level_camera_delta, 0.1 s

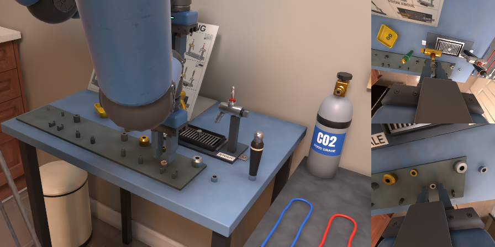R -31 484 769, 0 100 0, 85 0 -53, 28. L -13 297 939, 0 100 0, 85 0 -53, 15. Base. Camera 1360, 2 46 89, 100 -4 0

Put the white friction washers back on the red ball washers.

R499509500 L500500500500500500485 B500500500
